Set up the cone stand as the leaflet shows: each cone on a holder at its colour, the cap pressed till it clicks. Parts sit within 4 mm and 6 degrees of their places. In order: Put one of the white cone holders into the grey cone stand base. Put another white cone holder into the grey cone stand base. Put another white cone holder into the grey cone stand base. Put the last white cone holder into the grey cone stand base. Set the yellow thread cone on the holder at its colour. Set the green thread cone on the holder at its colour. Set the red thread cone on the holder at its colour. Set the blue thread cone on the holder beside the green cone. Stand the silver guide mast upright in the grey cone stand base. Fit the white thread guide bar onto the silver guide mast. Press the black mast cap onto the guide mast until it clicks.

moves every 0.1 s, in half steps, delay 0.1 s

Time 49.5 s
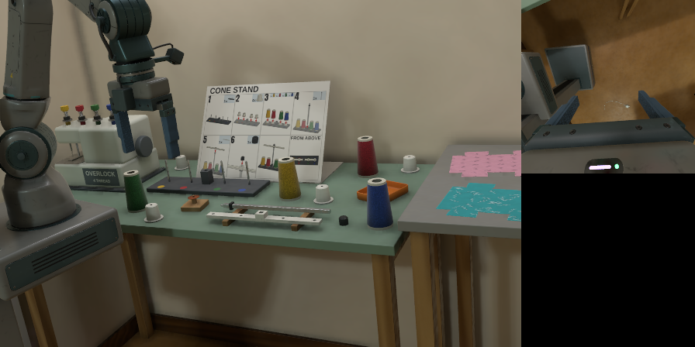C518 R442571516500600501577501436110e388485580

hold
R506504510
R515512522500498500500
R532524548
R548538576500496500500
R562548598500494500500
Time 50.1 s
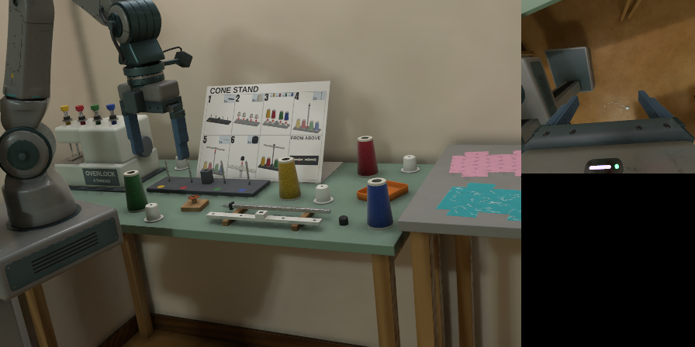C518 R446574522500600501577501437110e389485581

R567550603500494500500
R569552604500494500500
R568552606500494500500
R567552608501494498500
R568552606501494498500e548526548
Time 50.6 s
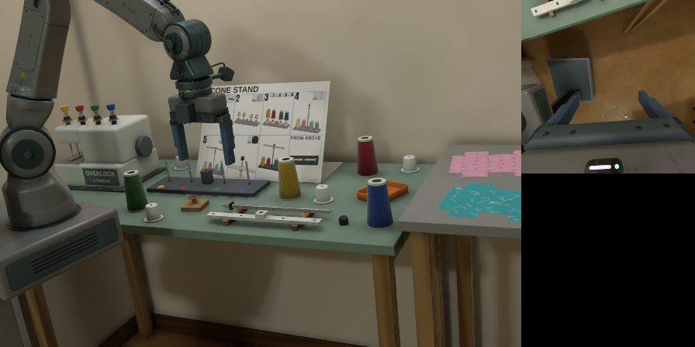C518 R463587549499600500581501441110e396488589

R567552603e552532553
R568552606500494500500
R568552606500494500500
R568552606501494498460
R566552605501494498460
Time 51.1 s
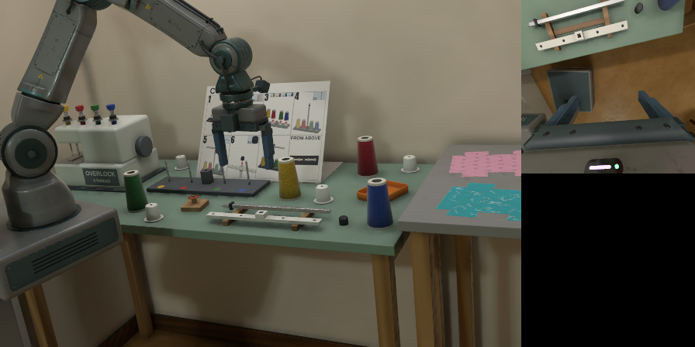C518 R480601575499600500583501445106e409496601

R566552605501494498472
R567552603501494498500e550558554
R569552604501494498500
R568552606500494500500
R566552605500494500500
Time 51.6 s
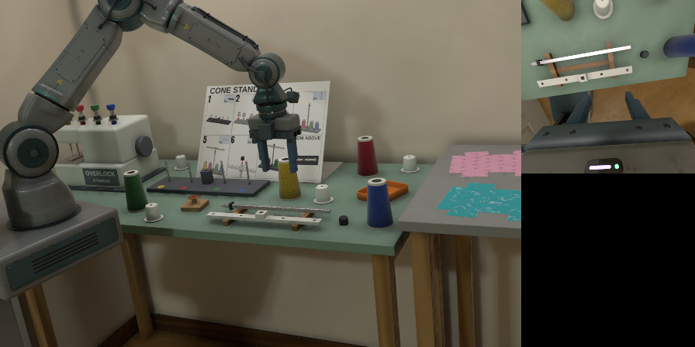C518 R498614602500600500586501449062e422510614

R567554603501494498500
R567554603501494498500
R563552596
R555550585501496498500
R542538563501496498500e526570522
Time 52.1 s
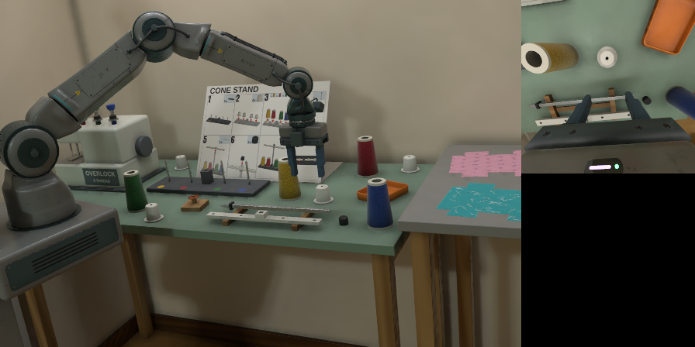C518 R514627628499600500588501453062e434530624

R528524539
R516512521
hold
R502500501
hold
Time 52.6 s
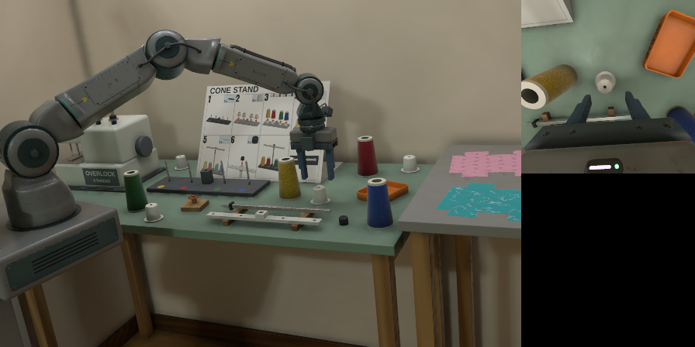C518 R519632635500600500589500454062e438541627

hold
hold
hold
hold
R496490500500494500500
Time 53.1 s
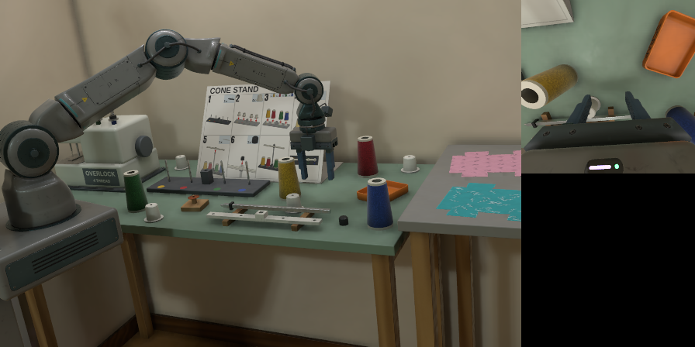C518 R519632635500600500589500454062e438541627

R489484498500486500500
R479490497500474500500
R472506496498464499500
R471522495498462499500
R471530495500468500500
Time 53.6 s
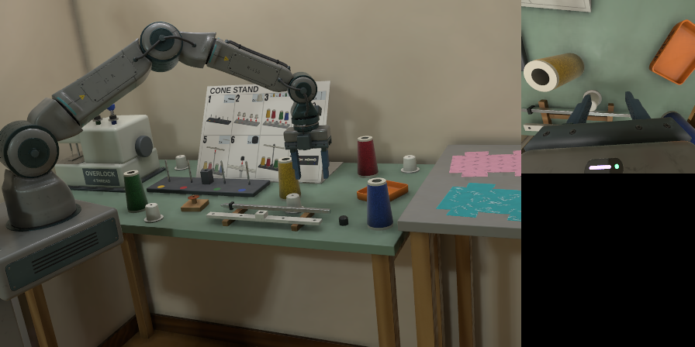C518 R515631635500600500596500473062e436536627

R475524495500478500500
R480510498500486500500
R488500500500492500500
R496500500
hold
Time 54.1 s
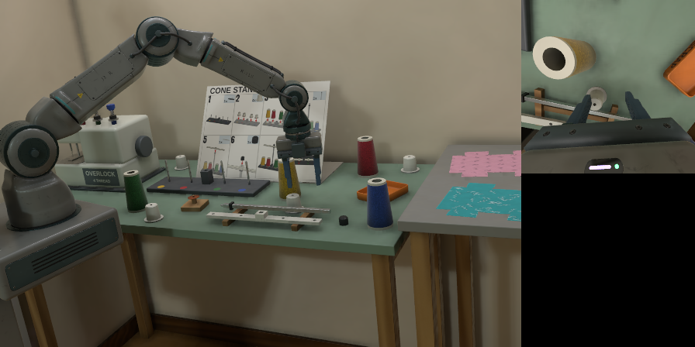C518 R510635634500600500599500488062e434533627

hold
hold
R491500495
R481500489
R469498482
R464500479
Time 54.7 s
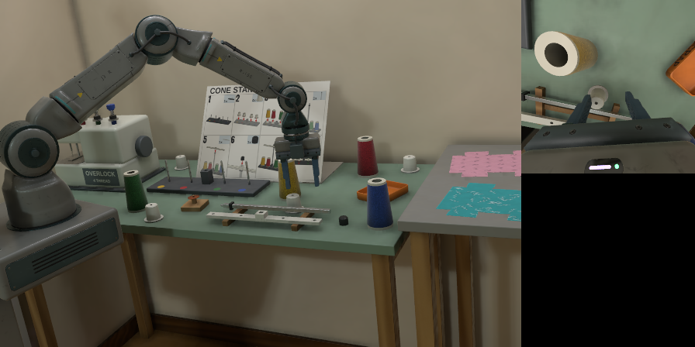C518 R508635633500600500599500488062e433531627

R469500482
R478500490
R491500495
R497500498
hold
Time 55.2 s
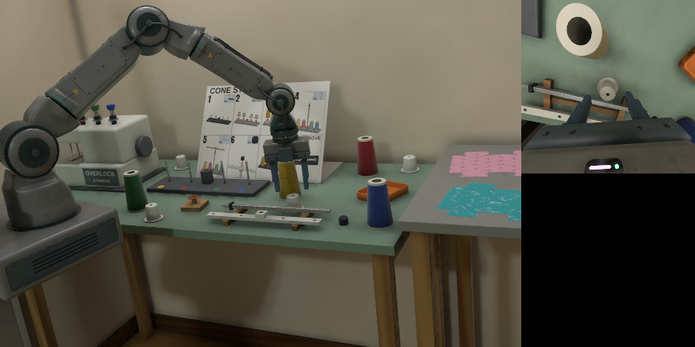C518 R502635630500600500599500488062e430526626

hold
hold
R500516500
R500534500
R498548499e515530511
R500548500
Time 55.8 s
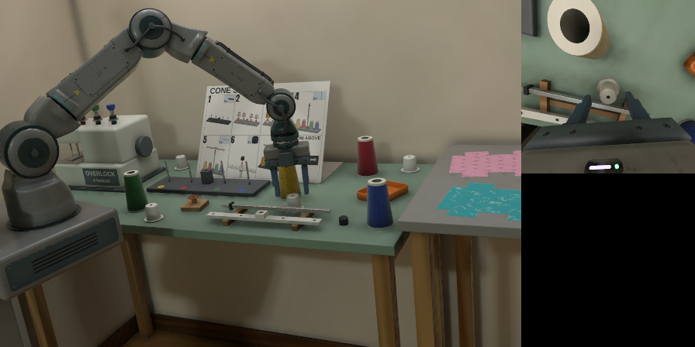C518 R502640629500600500599500488062e431528626

R500538500
R500524500500500500500
hold
hold
hold
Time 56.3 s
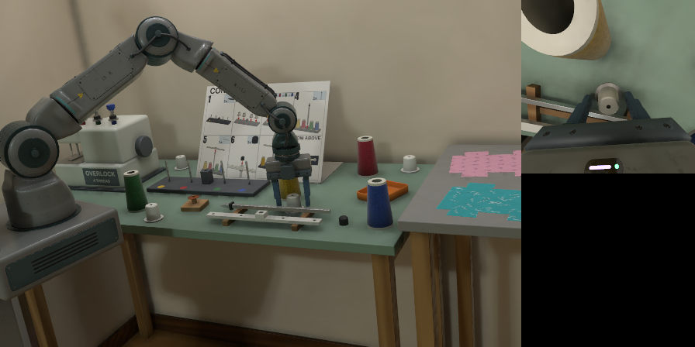C518 R502647629500600500599500488062e434533627

R500500500500500500464
hold
hold
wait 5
R485492505500502500500
R464484514500504500500
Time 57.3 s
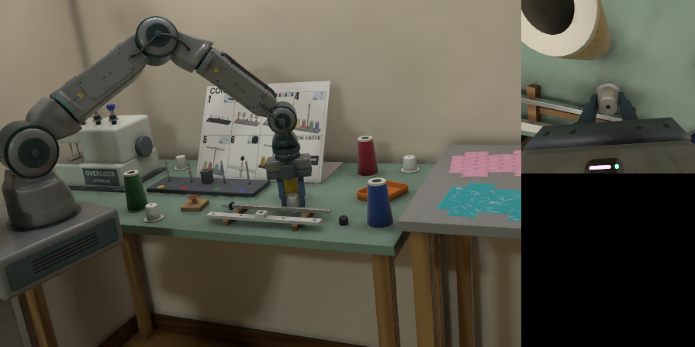C518 R502647629500600500599500488036e434533627

R432470526500508500500
R407460537500512500500
R399452555500516500500
R403452573499516502500e414446541
R412454588499516502500e414462545
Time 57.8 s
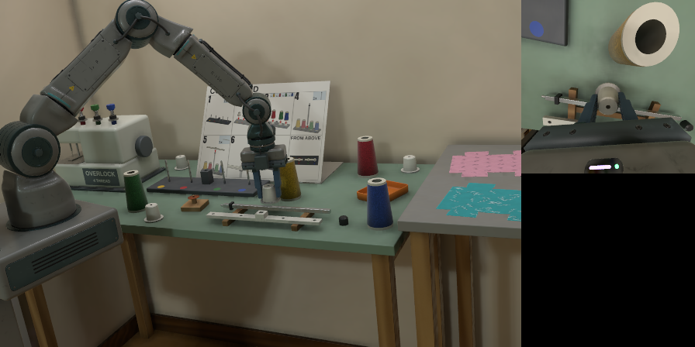C518 R484639637501600500598499480036e421520632

R421454598499516502500e418470543
R429454604500516500500e424478540
R436456611500514500500e428486537
R438458612500514500500e433494536
R441458611502516501500e437500533
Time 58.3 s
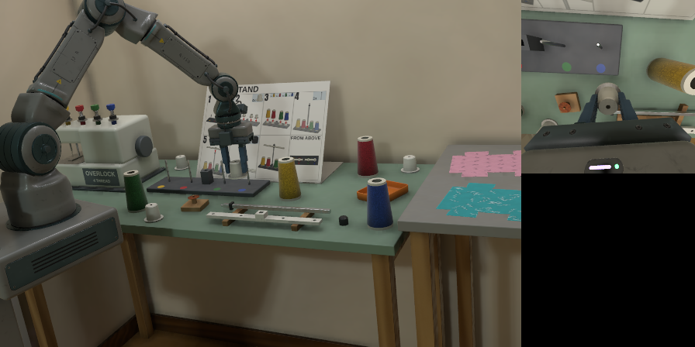C518 R465627662500600500594500466036e400512642

R447464601502514501500
R456474585500512500500
R471490555500508500500
R484504528500506500500
R494510510
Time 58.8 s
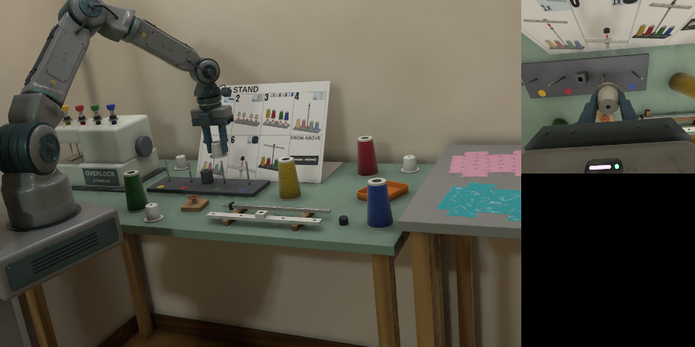C518 R453620685500600500590500456036e388513649

hold
hold
hold
hold
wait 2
R505506507
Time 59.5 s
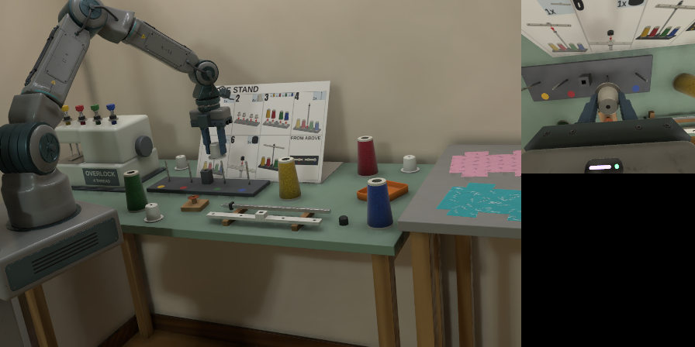C518 R452621686500600500589500455036e388514650

R508510514
R511512518
R509510517
hold
hold
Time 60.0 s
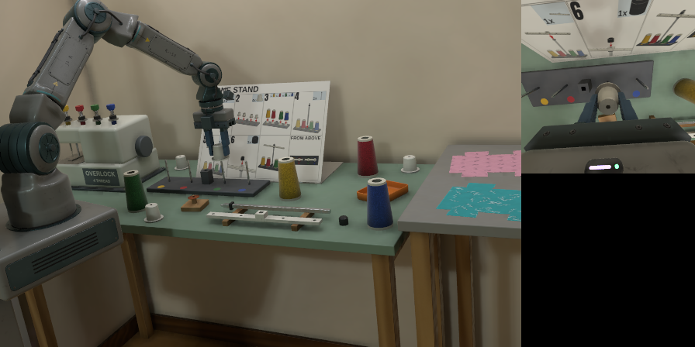C518 R454623689500600500589500455036e390517652

R500500500
hold
hold
hold
R500504500
R500508500
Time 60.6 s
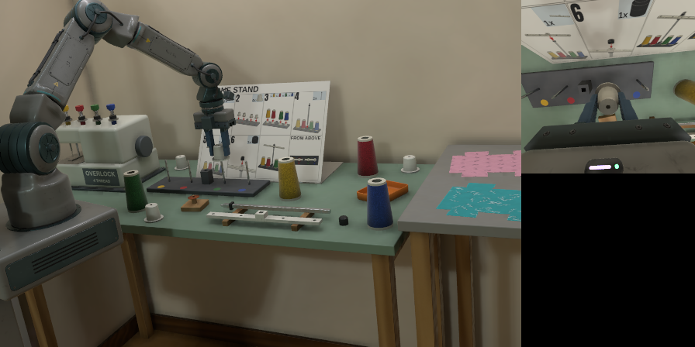C518 R454624690500600500589500455036e390518653

R500510500
R500508500
R500508500
hold
hold
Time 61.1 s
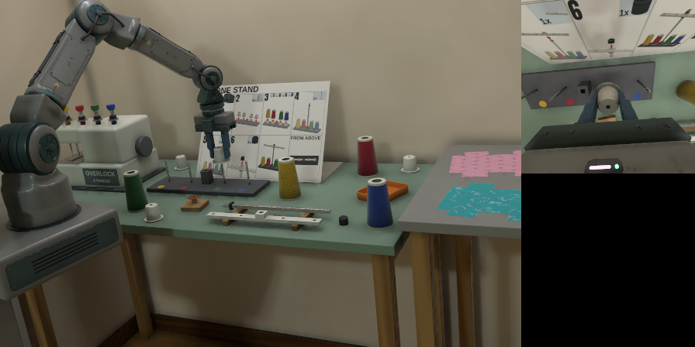C518 R454626690500600500589500455036e390519653

hold
R500514500
R500530500
R501548498
R501554498
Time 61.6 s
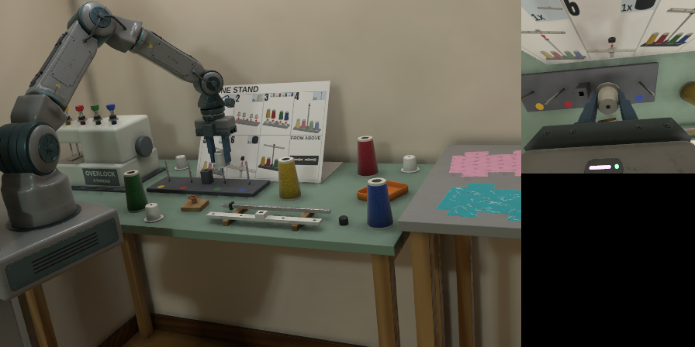C518 R454630690500600500589500455036e391520654

R501554498
R500546500
R500536500e505522515
R500526500500500500526
R500514500
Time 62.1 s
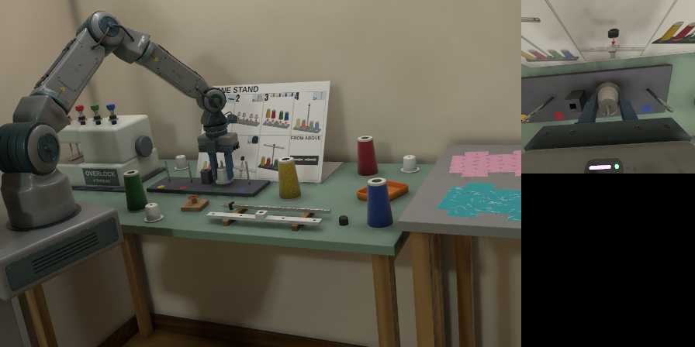C518 R454642690500600500589500455036e395526657

hold
hold
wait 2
R500484500
R498462499
R499426497
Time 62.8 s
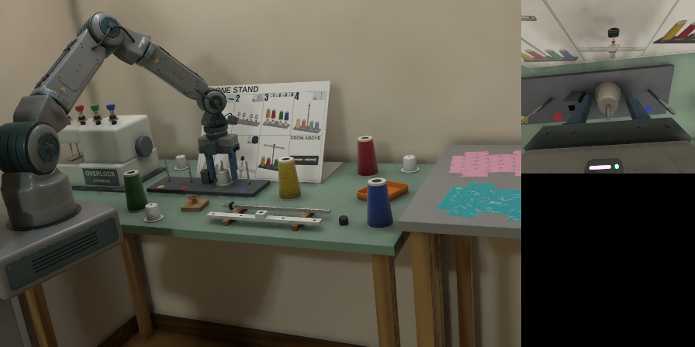C518 R454641690500600500589500455062e395527658

R492408491
R463432465497500501500
R429476431494500503500e451444469
R411506414493500505500e450450471
R408512410493500505500
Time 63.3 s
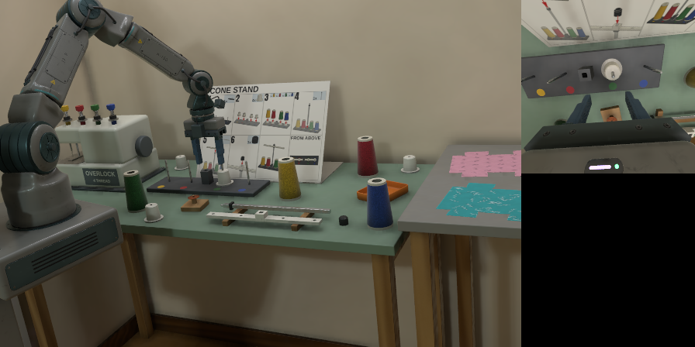C518 R444627680499600497589500455062e387514651

R407514409494500503500
R407516409491500504500
R407516409491500504500
R411518414493500505500e467472474
R419518424494500503500e474478478
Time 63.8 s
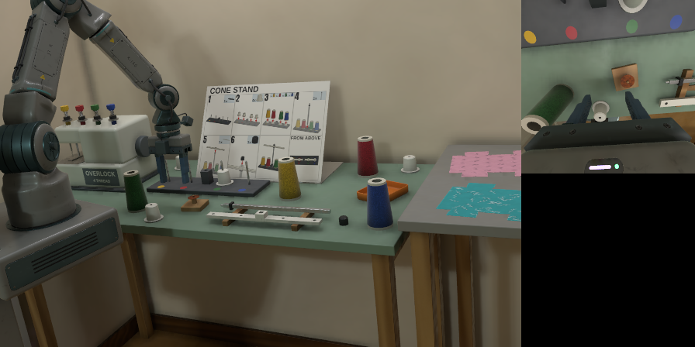C518 R421631658496600491589500455062e377503642

R433516436494500503500e481486485
R452512454
R471508470
R487504486
R496502495
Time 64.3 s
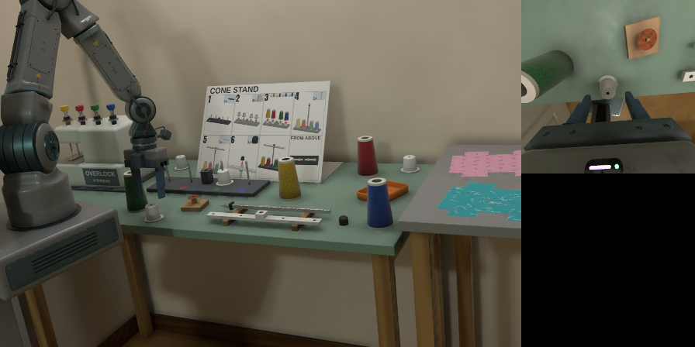C518 R408634645494599488589500455062e372499638

hold
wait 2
R500516500
R500534500
R501552498497500501500
R500554500
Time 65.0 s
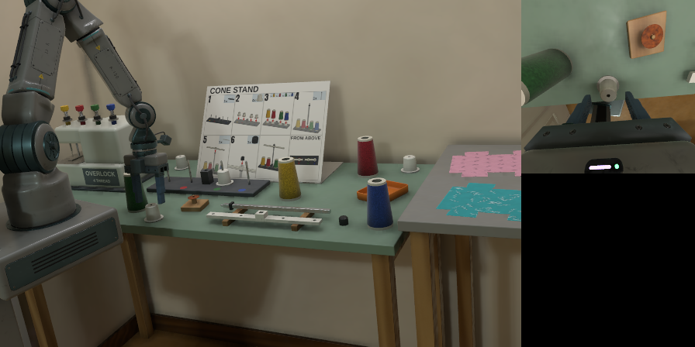C518 R407639645494599488589500455062e374501640

R500542500500500500500
R500524500
R498510499
R500504500
hold
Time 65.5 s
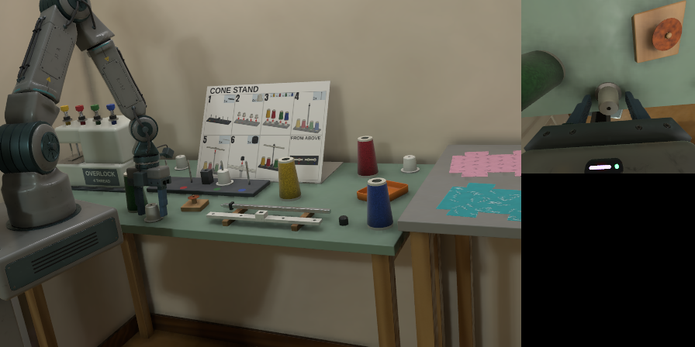C518 R407647645494599487589500455062e380506645

R500500500500500500464
hold
hold
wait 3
R505488515
R512476532
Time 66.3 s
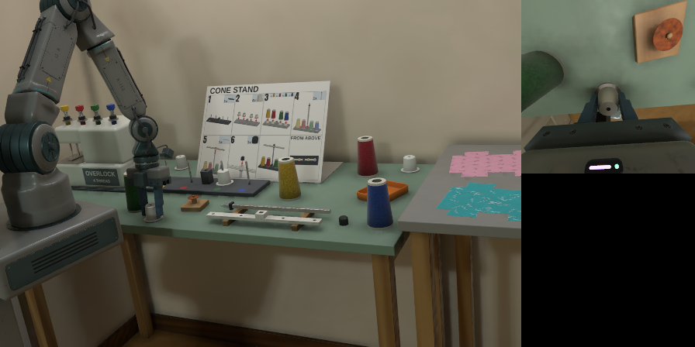C518 R407647645494599487589500455036e380507645

R521454560
R529438581
R535424596e456494500
R535422599e466498503
R535424603e480504507
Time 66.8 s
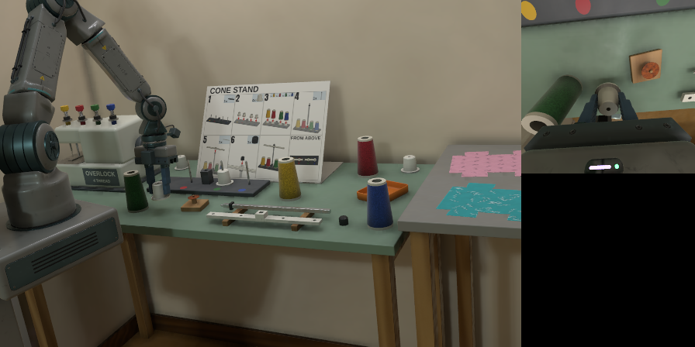C518 R413635661494599487589500455036e372505645

R536430606e494512515
R539444612e505528531
R540464615e515544543
R538496607e524558551
R532520590e527562550
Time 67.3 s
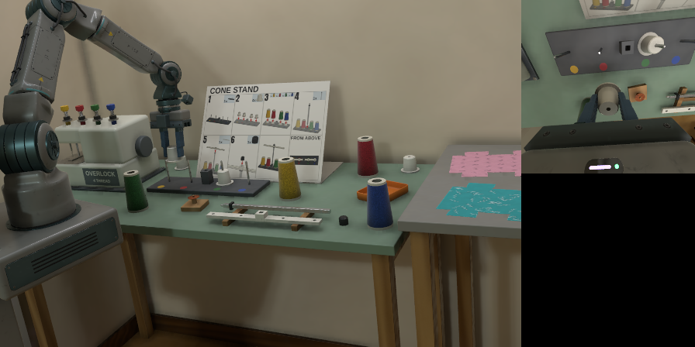C518 R423619688494599487589500455036e370510651

R521526563e522550538
R514520540e515532522
R508510518e508514509
Re502504504
hold
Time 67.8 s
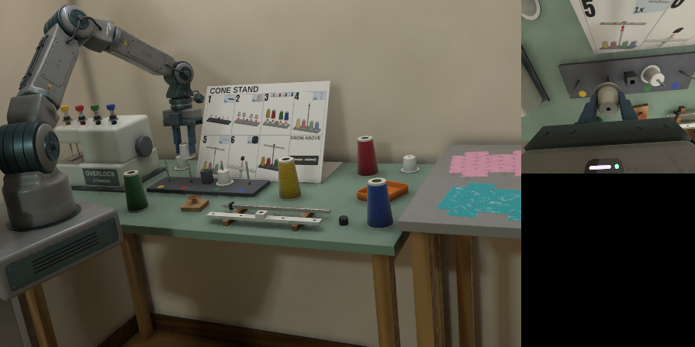C518 R428623703494599487589500455036e375521659

hold
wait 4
R501504498
R501506498
R501510498
R501508498
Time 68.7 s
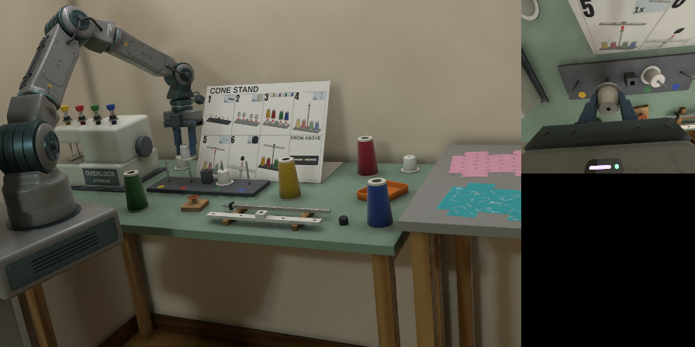C518 R428624703494599487589500455036e375521659

R501510498
R500508500
R500508500
hold
hold
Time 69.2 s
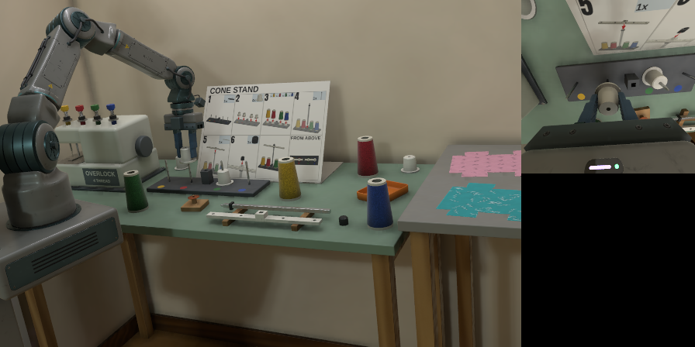C518 R428626703494599487589500455036e376522660

hold
R500514500
R500530500
R500548500
R501554498
R501554498
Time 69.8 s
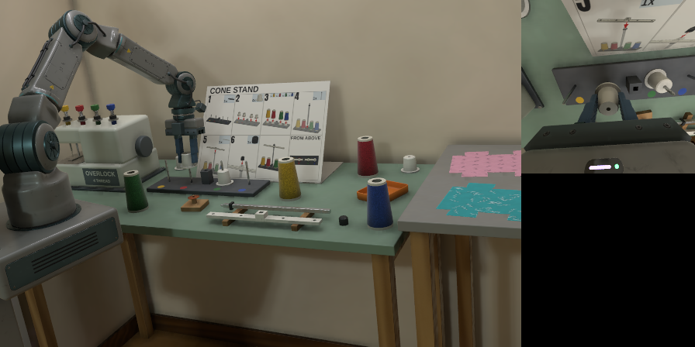C518 R428631703494599487589500455036e377525662

R498548499
R500536500
R500524500500500500526
R500512500
hold
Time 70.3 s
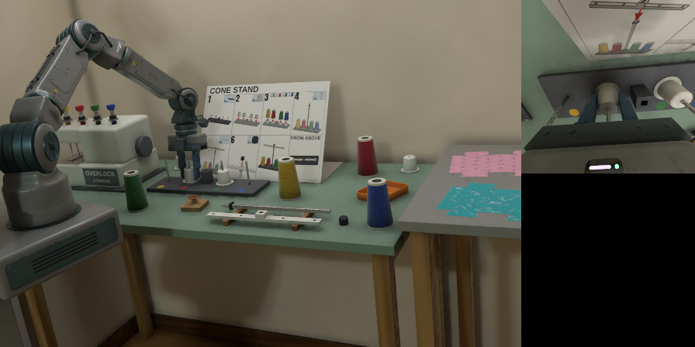C518 R428642703494599487589500455047e379530665

hold
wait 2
R500486500e492494498
R500466500e489484491
R500432500e486464480
R499408506502498501500e485452473
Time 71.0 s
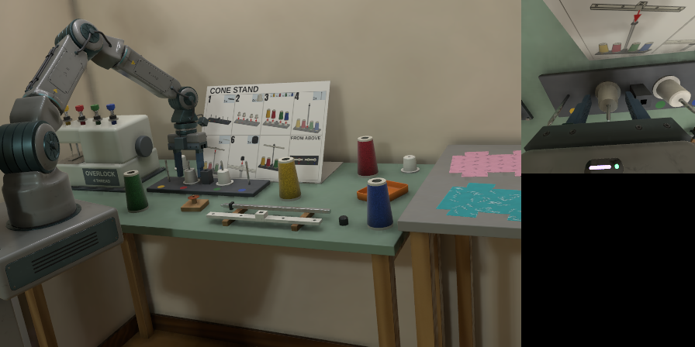C518 R428640703494599487589500455062e378529664

R489414542510486499500
R479438585517472498500
R470462612522464499500
R468476620524460498500
R469490623525460496500
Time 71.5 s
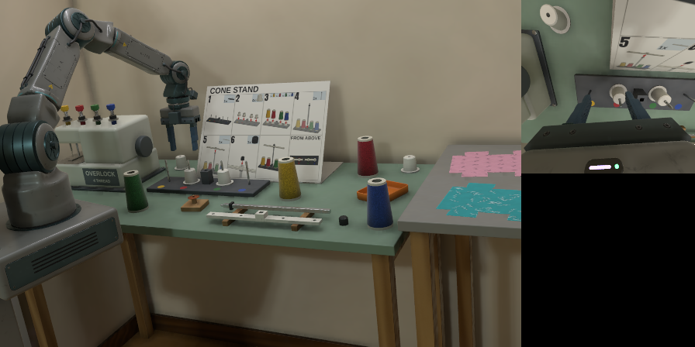C518 R424622717496600496595503470062e375523661

R469506623525460496500
R469528618527458497500
R470548608527458497500e514562531
R476558590524464498500
R481556572520472498500
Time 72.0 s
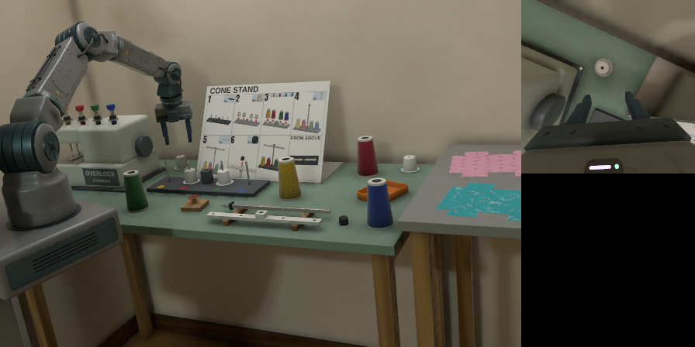C518 R417625746496598517600503506062e378533667

R489540547514480499500
R493526528510488499500
R496512514
R500506504502498501500
R500502500
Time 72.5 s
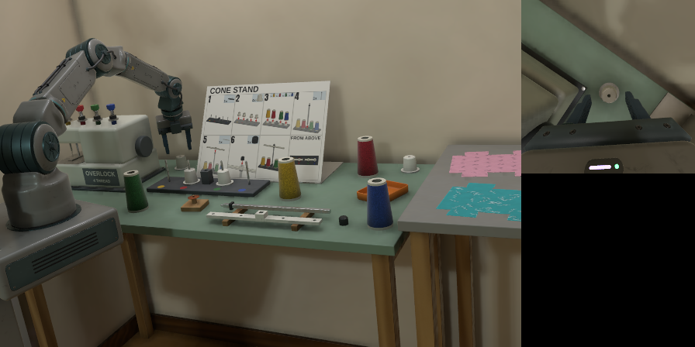C518 R414634758494596527598500522062e381543670

hold
hold
hold
hold
R502516501
R503534499
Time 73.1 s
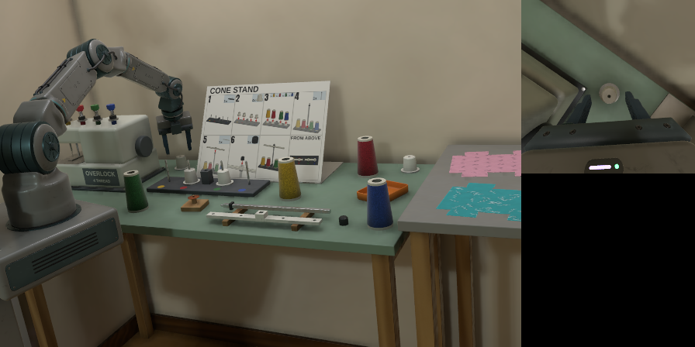C518 R414635758493596527597500523062e381543670

R503552499
R500552500
R500542500
R500524500
R500510500
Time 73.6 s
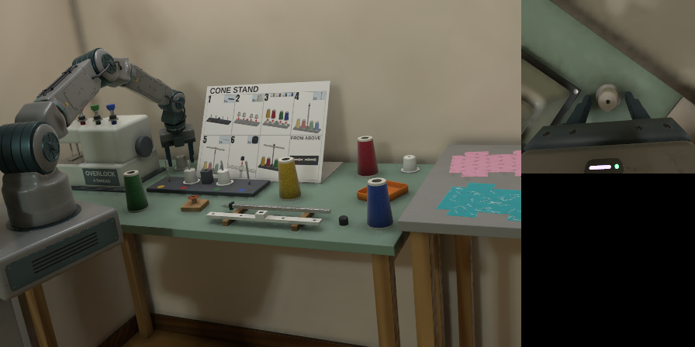C518 R414646758494596527597500523062e383549672

hold
hold
R500500500500500500463
hold
hold
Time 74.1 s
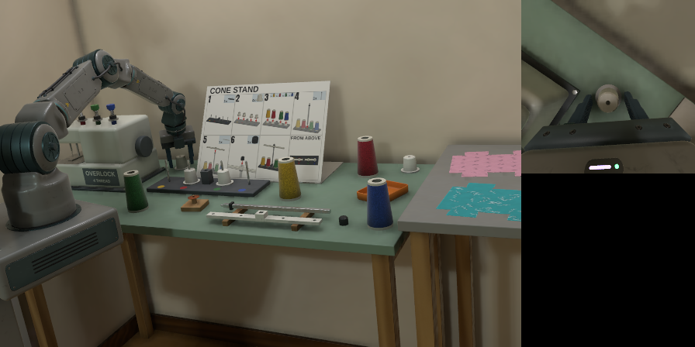C518 R414647758493596527597500523043e383550672

hold
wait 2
R502484497500504500500
R503466490500510500500
R510444467501520498500
R517432438500528500500
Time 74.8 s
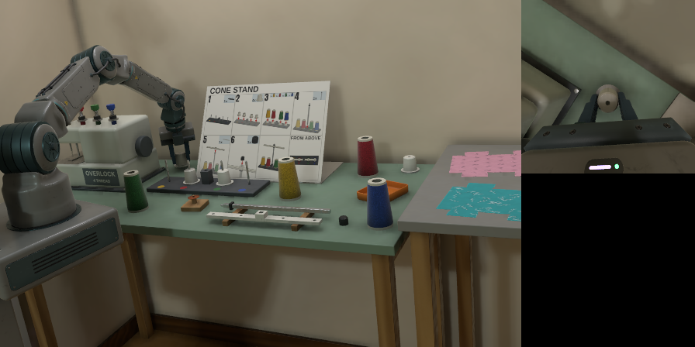C518 R414642757495596527598500518036e382548672

R524422419500534500500e471394458
R527422409500536500500e468398452
R523428405498538499500
R517432399497540501500
R498450395497542501500
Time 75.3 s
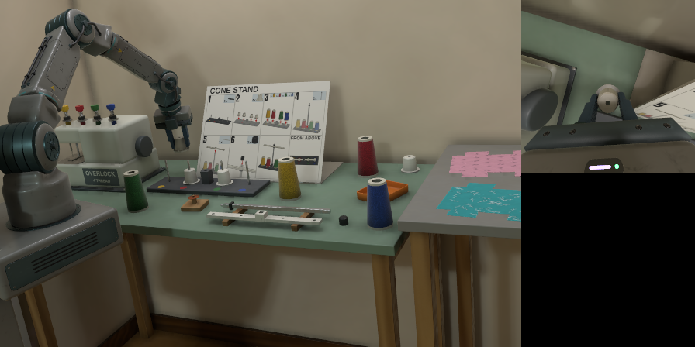C518 R420624735504596528599500488036e375523661

R479472396500542500500
R459500414500536500500
R454518436497528501500
R460524461497520501500
R474516478498512499500
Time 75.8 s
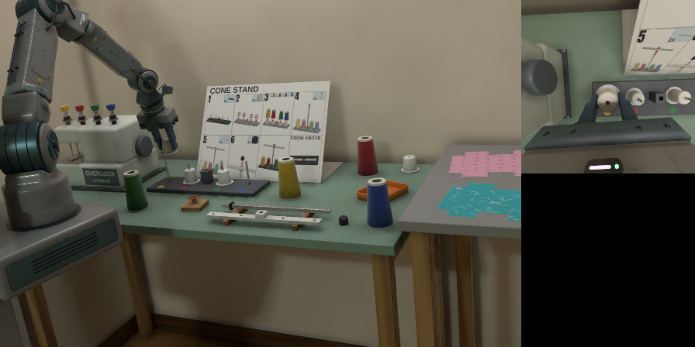C518 R412621714511596525591500458036e364507649

R488506489
hold
hold
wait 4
R500502500
R500504500
